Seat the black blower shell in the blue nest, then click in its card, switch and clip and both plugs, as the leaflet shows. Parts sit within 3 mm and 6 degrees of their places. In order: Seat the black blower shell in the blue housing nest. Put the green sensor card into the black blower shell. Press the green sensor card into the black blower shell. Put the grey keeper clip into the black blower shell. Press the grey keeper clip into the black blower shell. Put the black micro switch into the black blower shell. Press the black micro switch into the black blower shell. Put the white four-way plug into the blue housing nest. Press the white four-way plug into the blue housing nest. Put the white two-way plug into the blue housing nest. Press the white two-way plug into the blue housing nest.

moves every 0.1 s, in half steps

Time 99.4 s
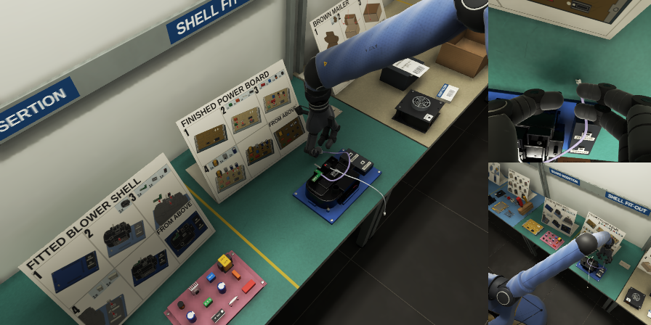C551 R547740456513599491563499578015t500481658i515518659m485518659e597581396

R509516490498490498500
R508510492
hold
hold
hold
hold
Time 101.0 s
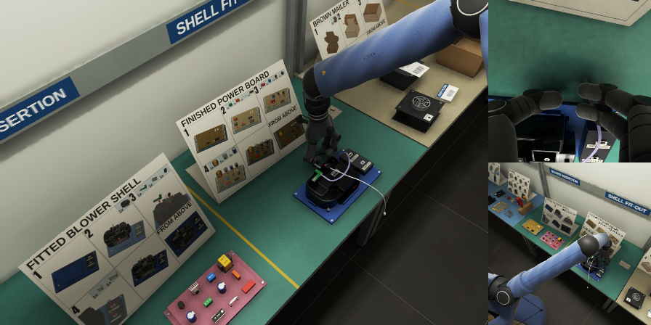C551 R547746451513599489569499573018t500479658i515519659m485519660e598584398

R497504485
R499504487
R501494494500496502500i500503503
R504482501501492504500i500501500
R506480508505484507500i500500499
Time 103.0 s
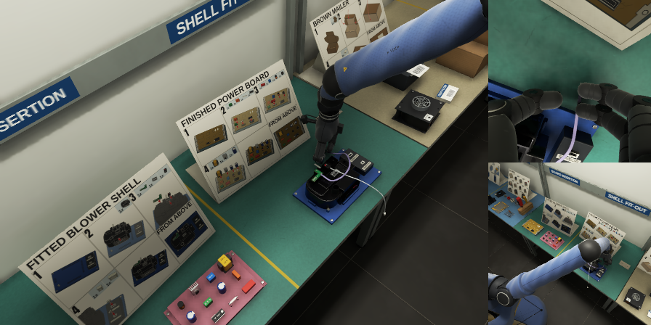C551 R548745456500600501543499590018t500479658i515520660m485519660e608580397

R503486505500516500500
R504488511500522500500
R503494513502524500500
R503498513502526500500
R503496513500524500500
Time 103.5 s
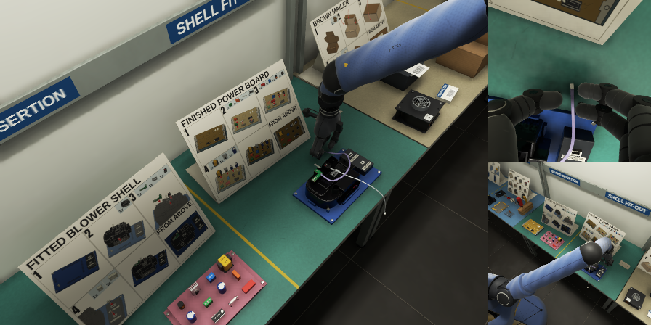C551 R549744460500600501561499579018t500479658i515520660m485519660e611581399

R503494507500516500500
hold
hold
hold
R498506498
R498516498500498500500t500503499i500498499m500498499
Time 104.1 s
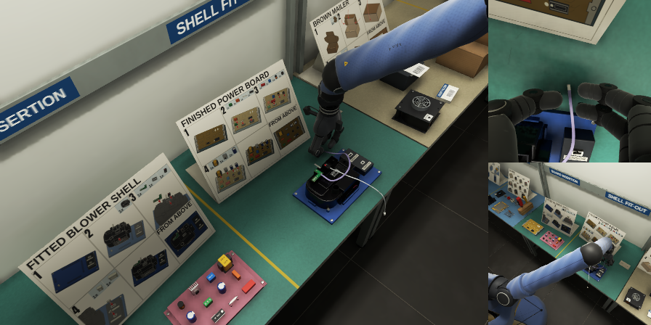C551 R549743460500600501565499576018t500479658i515520660m485519660e611583399

R498518498t500503500i500497500m500498500
R500510498t500503499i500497499m500497499
R501502496t500506497i500495498m500495498
Rt500501500i500499500m500499500
Rt500498501
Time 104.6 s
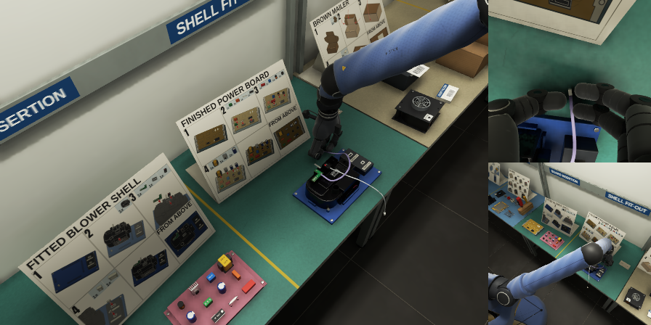C551 R549747460500600501564499577008t500485656i515515659m485515659e610584400

Rt500497502i500502501
Rt500502501i500497501m500497501
Rt500505501i500496501m500496501
Ri500495500m500495500
Rt500504500i500495500m500495500
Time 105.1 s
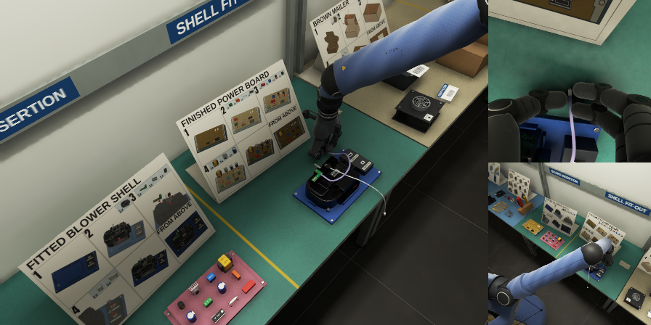C551 R549747460500600501564499577004t500486659i515513660m485513660e610584400

Rt500504500i500495500m500495500
Rt500504500i500495500m500495500
Rt500504500i500495500m500495500
Rt500499500i500500499m500495500
R502498498t500501498i500498498m500499499
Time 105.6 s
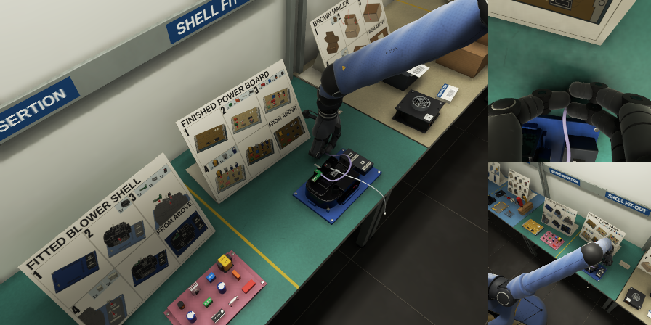C551 R549747460500600501564499577000t500489660i515509661m485506661e610584400

Rt500504497i500496498m500498498
hold
Rt500505498i500495499
Ri500495498m500498499
R500496498
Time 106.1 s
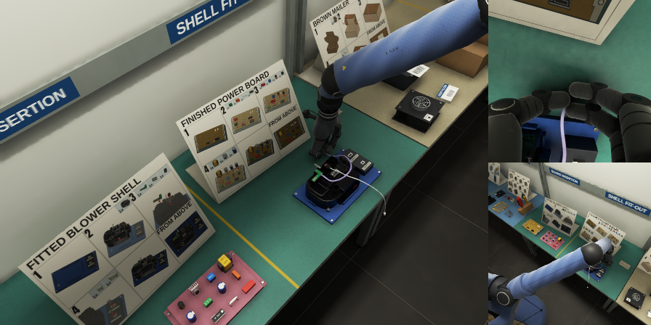C551 R549747460500600501564499577000t500489659i515509661m485505659e610585400

R500492498505500497500t500505497e495508503
R502486498510500494500e486498499
R502476500512500491500e472486489
R505464505515508489500e466480486
R513450515512524491500
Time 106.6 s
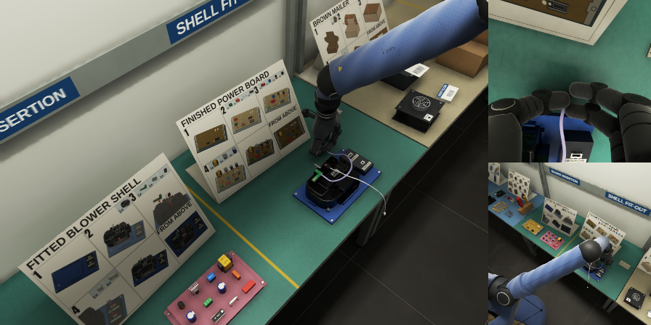C551 R549743461506599509566490575000t500489659i515509661m485505659e607581398

R523444524510538492500
R531448528508546492500
R533456524506548491500
R536466514504550493500
R540474505503550495500
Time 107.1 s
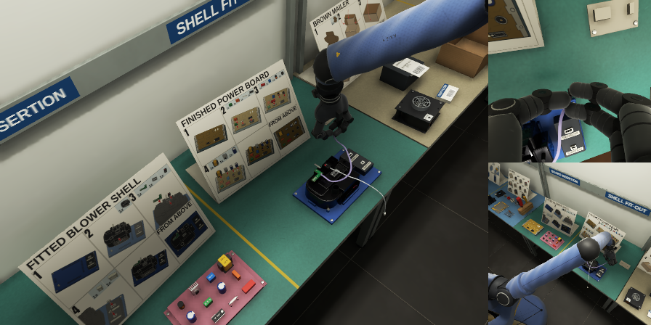C551 R557732468516598511589481542000t500489659i515509661m485505659e608577396

R543480500503550495500
R546482498501550494500
R546484498501550494500
R546486498501548494500
R546484498499548494500
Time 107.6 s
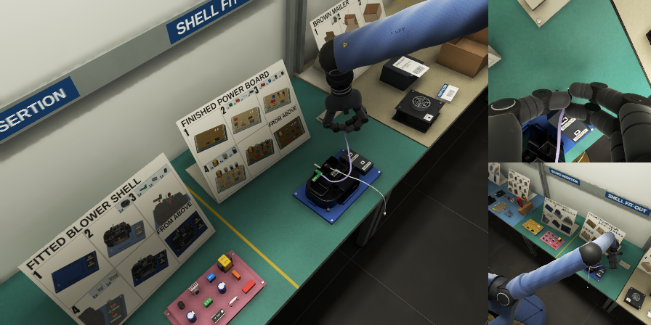C551 R569728468523597503597477498000t500489659i515509661m485505659e614579398

R546484494499550494500
R544488488499550494500
R542492479499550494500
R541494473497550493500
R540494470497550493500
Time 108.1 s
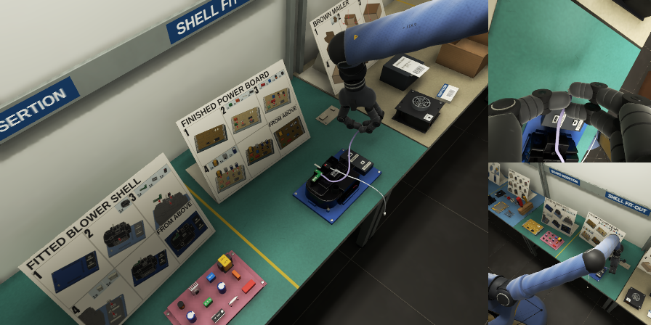C551 R581726465526596491585473455000t500489659i515509661m485504659e622582400

R540494468495550495500e536532514
R542494469495548495500e542534514
R542496469495548495500
R541496466495548495500e539524509
R541496464493550494500e530510503
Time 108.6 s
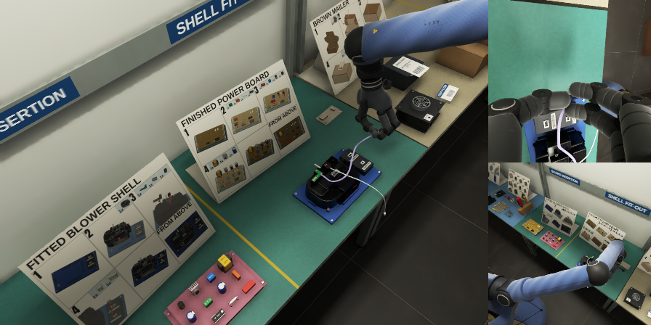C551 R592726457522595476556468423000t500489659i515509661m485504659e637588402

R540496458491550494500e530512503
R537498445487548493500e533514501
R536502434483546494500e535514500
R535502430481546496500e549522501
R532500431482544496500e554520498
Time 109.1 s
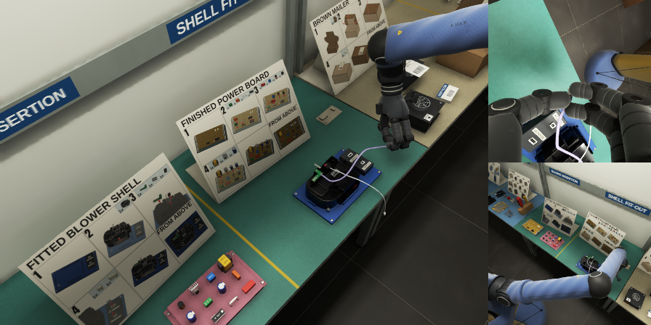C551 R600726444513591460520458412000t500489659i515509661m485504659e651589401

R528500441484538498500e546512494
R525500446486532499500e543510493
R520502449484530500500
R516506446480528506500
R513512445477524509500
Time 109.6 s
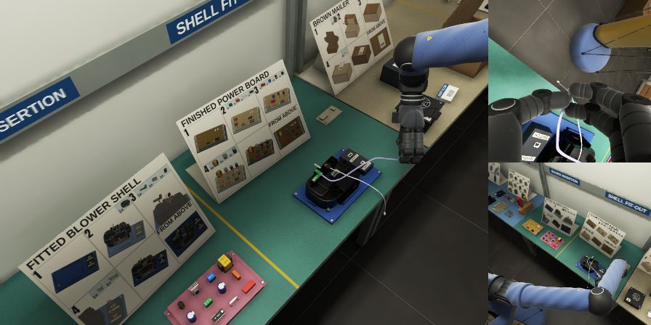C551 R607727429499584445491445417000t500489659i515509661m485504659e668594398

R509514445475522509500
R506514448475520511500
R503514451476516513500
R501514451478516514500
R501512453480514514500
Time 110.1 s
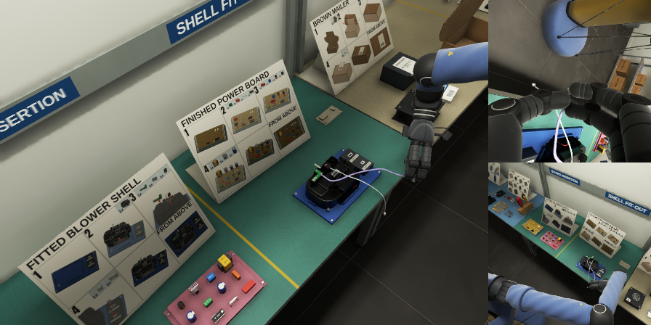C551 R608732415478568430483427434000t500489659i515509661m485504659e683605396

R502512455482514514500
R504514458484514515500e536522488
R502516457482514516500e533524489
R496518462481512522500e528532494
R492524465480512526500e530544497
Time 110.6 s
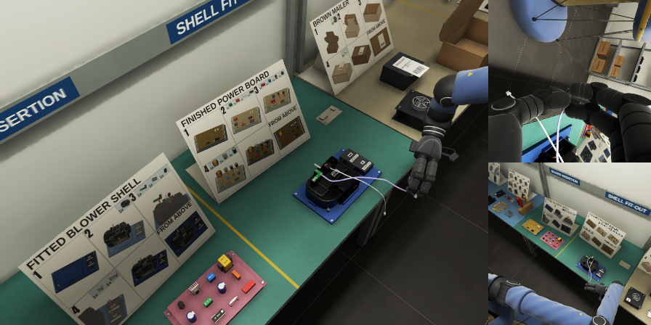C551 R607736404460551423489414450000t500489659i515509661m485504659e693612393

R493524470482512525500e532548495
R492522473486510524500e528550496
R491520477489508522500e521550499
R490520479489508522500e521554499
R492518482489508520500e517556498
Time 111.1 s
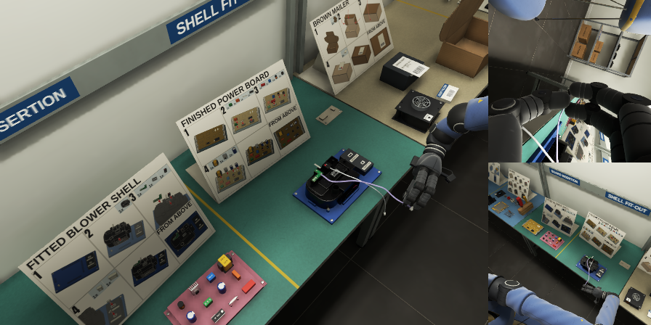C551 R605742397446530421504407462000t500490659i515509661m485504659e700623391

R493514484492506519500e515550499
R495512487494504515500
R495510487496504516500
R493512486497504514500
R493512486495506513500
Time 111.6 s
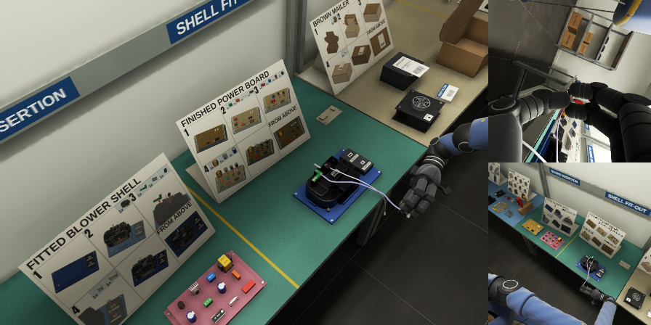C551 R603746394440517421516407468000t500490659i515509661m485504659e704633391

R495510487495504513500e509548498
R495510487495504513500e505548503
R497510487495504511500
R496506489497504512500
R494506488497502512500
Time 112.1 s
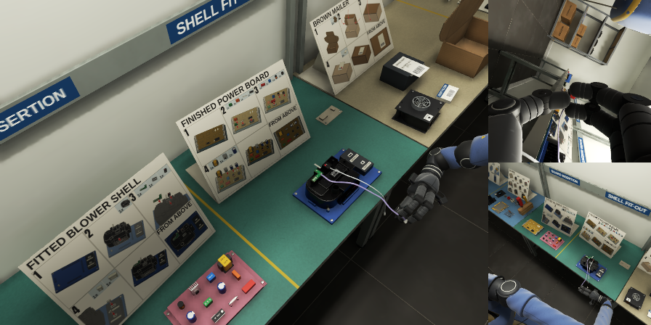C551 R601749392437507423525408471000t500490659i515509661m485504659e705643390

R494506488498502510500
R496502491498502508500e502536498
R499498494
hold
hold
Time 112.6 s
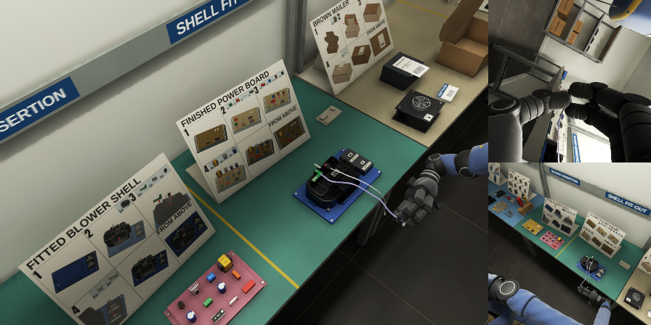C551 R600751390436502423530409472000t500490659i515509661m485504659e706648390

hold
Rt500502498i500498498m500502500
Rt500493500i500506499m500511501
Rt500486500i500511499m500512500
Rt500485501i500515500m500517501
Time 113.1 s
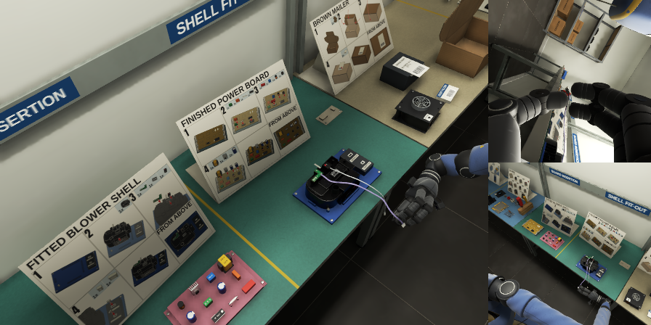C551 R600751390436502423530409472007t500484659i515513660m485512659e706648390

hold
Rt500496500
Rt500499499
hold
hold
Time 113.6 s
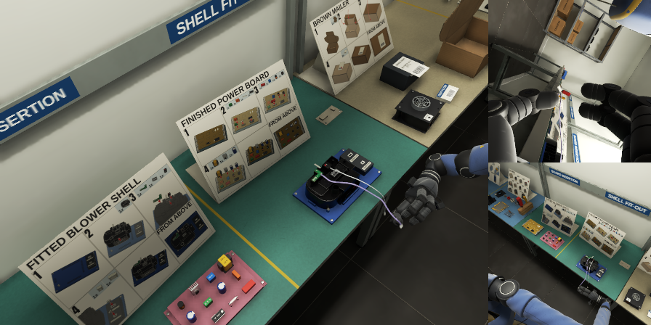C551 R600751390436502423530409472028t500474659i515524660m485524660e706648390

hold
hold
hold
R506496501
R510496509
R517494514
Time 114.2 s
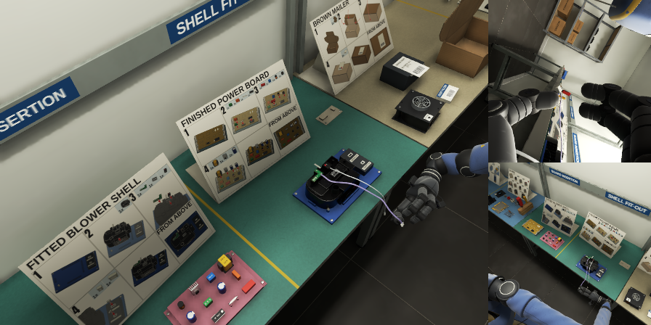C551 R601751392436502423530409472028t500474658i515524660m485524660e706648390

R520494519
R524494522503500497500
R528494523506502493500
R530492521508504492500e508474494
R525492516510504494500e510476492
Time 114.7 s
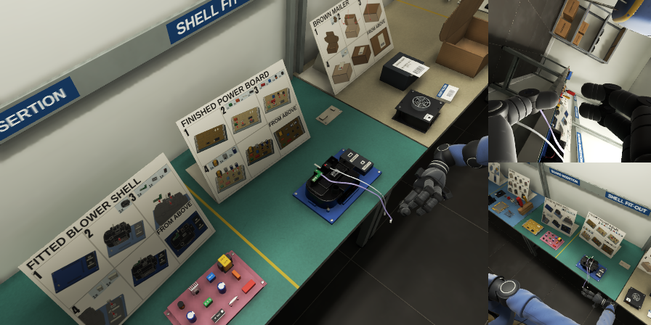C551 R608750399435508425525409468028t500474658i515524660m485524660e708644389

R515492506510504492500e506470493
R509494498510504492500e498468500
R507494497510504492500e496468499
R508494500510504492500
R508494500508504492500
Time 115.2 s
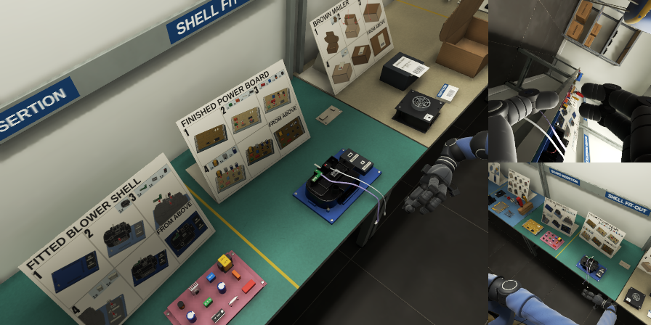C551 R611750399433519429518411459028t500474658i515524660m485524660e708634387

R508494500508504492500
R509494498510504490500e504472493
R515492497521508482500e515450479
R525488500531512474500e523420464
R531486499536514467500e520404457
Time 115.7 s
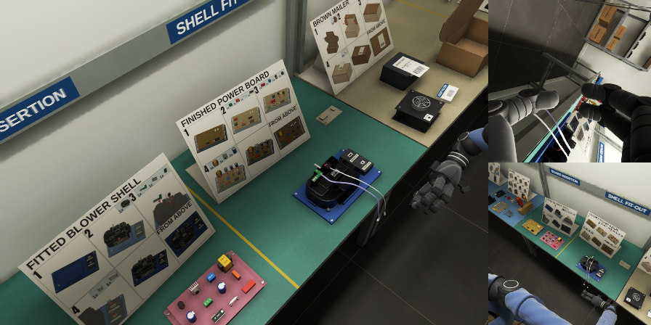C551 R615749400432542440500418443028t500474658i515524660m485524660e712620382

R531486501537516465500
R520490501537516465500
R508494500537516465500
R498494500537516465500
R494494499536516467500
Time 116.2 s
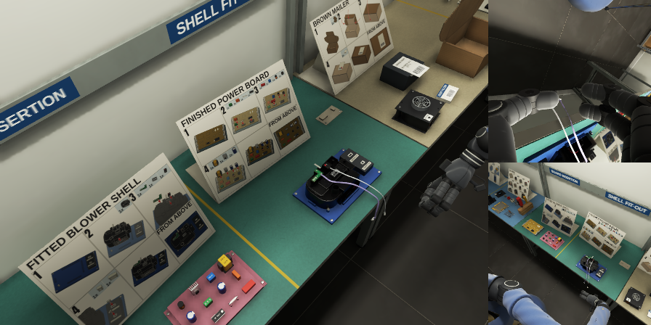C551 R618748401444577469468446422028t500474658i515524660m485524660e716597370

R492496498538514468500
R492496498538514468500
R494496499534514469500e477462501
R494498499526514475500
R496498499516508485500
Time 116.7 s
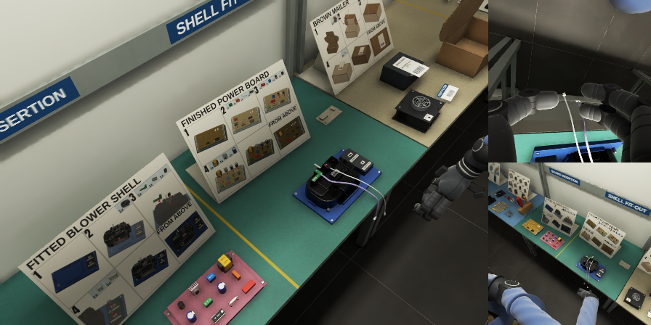C551 R617748402462593498450478416028t500474658i515524660m485524660e712585367

R498498498508502494500
hold
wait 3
R498498498
hold
R498498500
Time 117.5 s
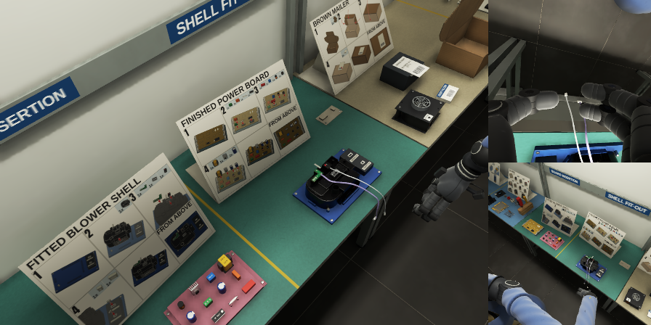C551 R617749402465594502448482416028t500474658i515524660m485524660e711585367

hold
R498498498
hold
R495502495502504502500t500502500i500499500m500499500
R488512491504508509500t500504499i500497499m500498499
R479524485508512518500t500502500i500499500m500499500
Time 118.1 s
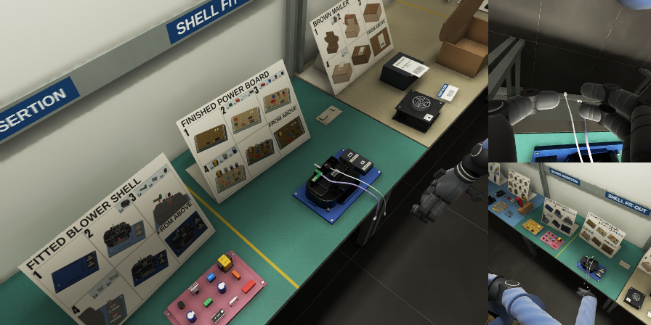C551 R615750402462593503447481418025t500476658i515524660m485524660e712586367

R471536481513516524500i500499500m500499500
R466542480516520528500
R464544477518522529500
R464542479518522527500
R461540481520520527500
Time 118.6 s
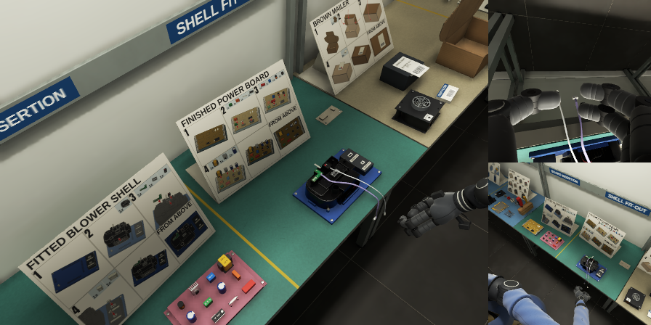C551 R606761397445580523438478425024t500477658i515523660m485523660e717602371

R460540487520520527500
R457536498521522525500
R455532508520518521500
R456526514513512513500
R464518514507506506500
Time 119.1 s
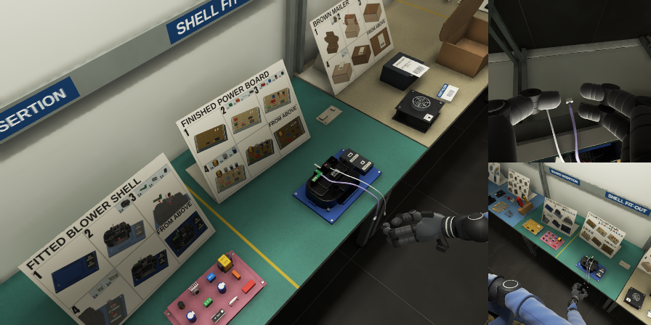C551 R595770398436564542431476431024t500477658i515523660m485523660e711625384

R480506508
R494500501
hold
hold
R500498498
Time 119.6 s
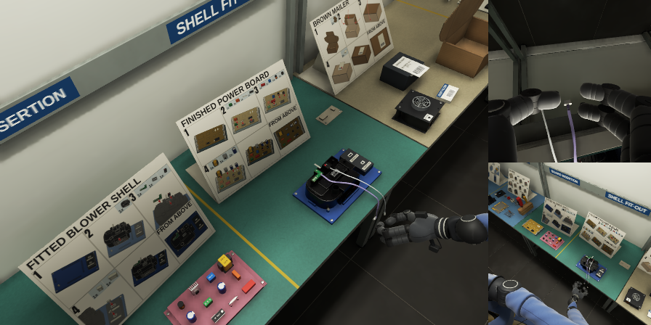C551 R593771400436563544431477432024t500477658i515523660m485523660e709628386

R498498498502500500500t500502500i500498500m500498500
R492496506502502500500t500501499i500498499m500498499
R483496519502502500500t500501500i500498500m500498500
R480496524504502501500t500502499i500498499m500498499
R478494524503504503500t500500501i500499501m500499501
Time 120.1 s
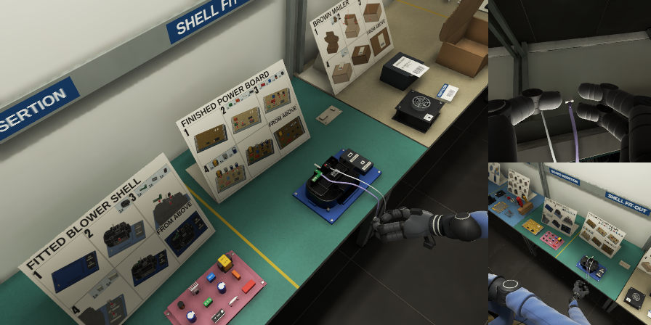C551 R589771404436561546430478432020t500478658i515520660m485520659e708630387

R481490518t500502499i500498499m500498499
R489488514t500500501i500499501m500499501
R494488509t500502499i500498499m500498499
R494490507t500500501i500500501m500500501
hold
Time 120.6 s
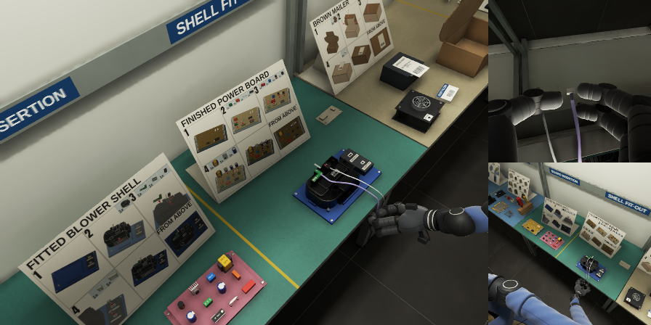C551 R586769407436561547429477433017t500479658i515519660m485519660e707630388

hold
hold
hold
hold
hold
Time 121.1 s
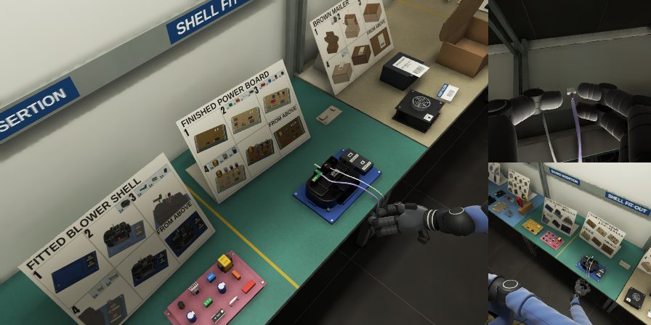C551 R587769407436561547429477433018t500479659i515519660m485519660e707630388

hold
R497496497t500503500i500497500m500497500
Rt500505500i500495500m500495500
R497496497t500505500i500494500m500495500
Rt500504500i500494500m500494500
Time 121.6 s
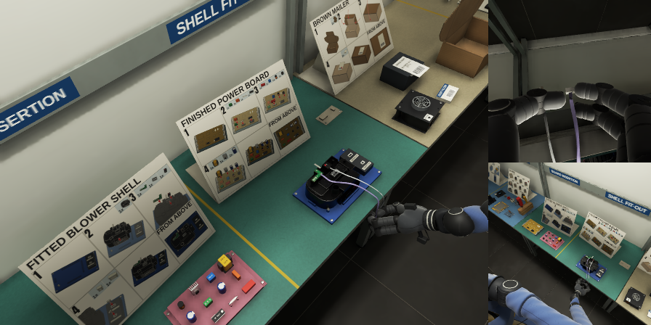C551 R586769407436561547429477433009t500484659i515514661m485515660e707630388

Rt500503500i500494500m500494500
Rt500503500i500494500m500494500
Rt500499499i500499499m500494499
Rt500499499m500494500
Rm500495500
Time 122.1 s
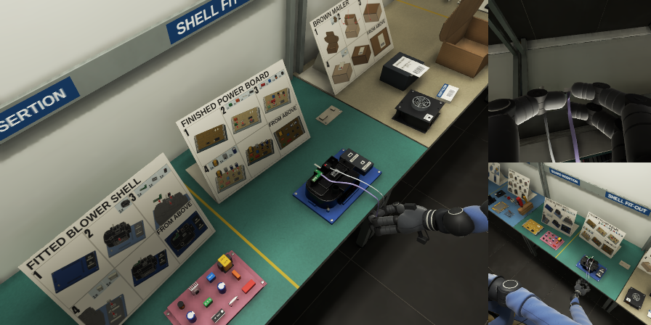C551 R586769407436561547429477433003t500484659i515511660m485506660e707630388

Rt500502499i500498499m500500499
Rt500504499i500497499m500500499
R501496496499498496500t500505498i500496498m500499498
R504494493493498484500e519484482
R507492489489498475500i500495498e521472478
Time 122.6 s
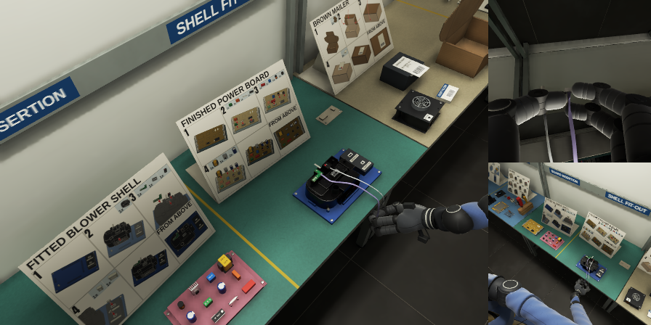C551 R586769407438564545429479433001t500485659i515512661m485505659e709628386

R509490488486496470500
R509492488487496468500
R509492490487496468500t500504498
R509492490485496468500
R508492492482494471500
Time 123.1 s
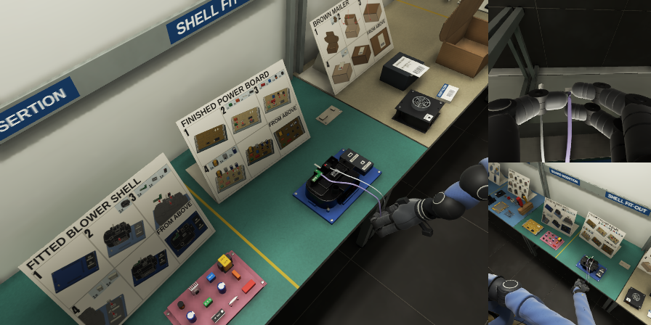C551 R589768404457583535427491432001t500485659i515512661m485504658e710623385

R508494494480492473500
R507494495475490476500
R505494495474490478500
R505494495474490480500
R506494493472490479500
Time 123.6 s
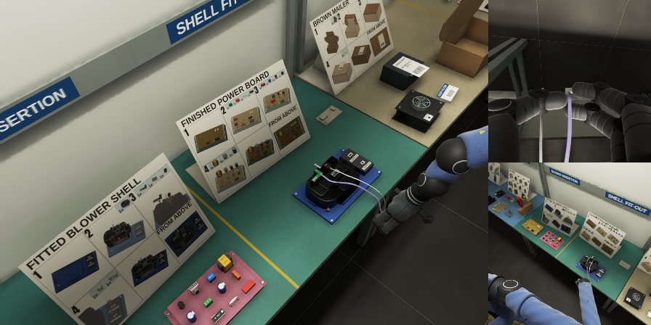C551 R591767402472595514432491428000t500485659i515512661m485504658e705624388

R505494495472488479500
R503494495474488480500
R501496494476490480500
R503496495479492483500
R501496494486494491500
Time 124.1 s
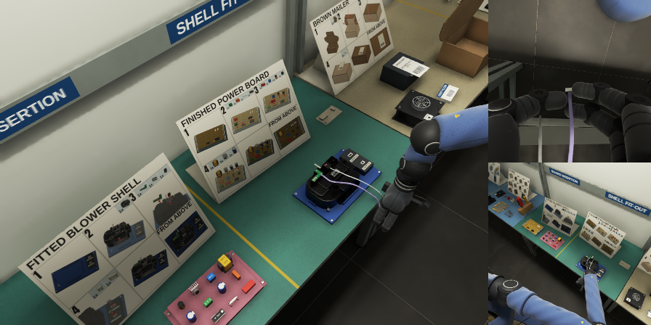C551 R592767400488599490437485424000t500485659i515512661m485504658e698631394

R501496496495498497500
hold
hold
R498498498
Rt500500499i500499498m500506501
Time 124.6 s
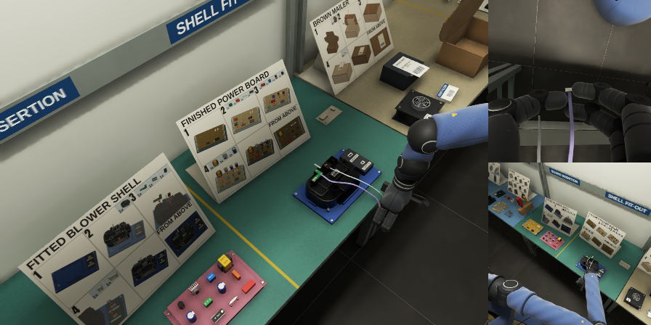C551 R592767400489599488437484424000t500485659i515512661m485504658e696632395

Rt500494501i500506499m500514502
Rt500490502i500510499m500517502
Rt500492500i500510500m500513501
hold
hold
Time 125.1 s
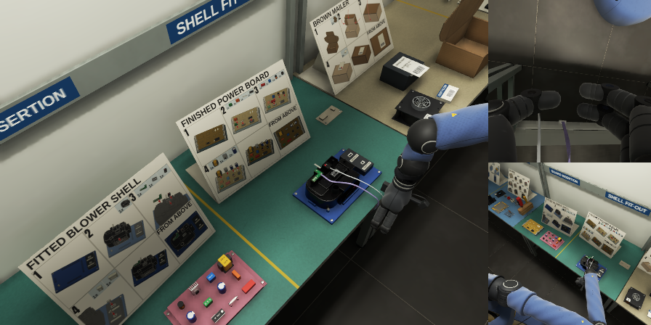C551 R592767400489599488437484424023t500476659i515522660m485521660e696632395

hold
hold
hold
hold
hold
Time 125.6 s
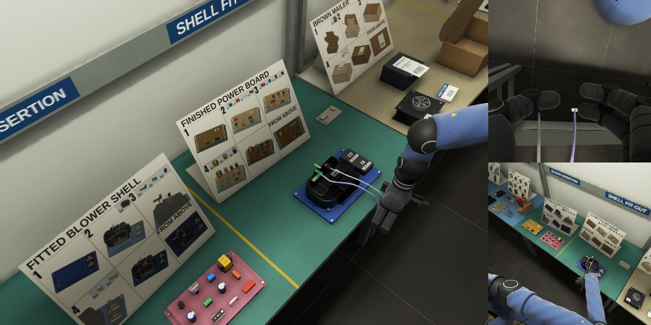C551 R592767400489599488437484424024t500476659i515523660m485522660e696632395

hold
hold
R501496496
R500494492
R498490489
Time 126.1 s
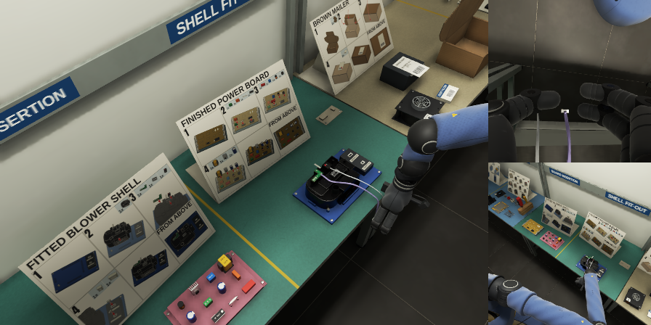C551 R592766399489599488437484424024t500476659i515523660m485522660e696632395

R502486490
R508484494
R511484496
R511486496
hold
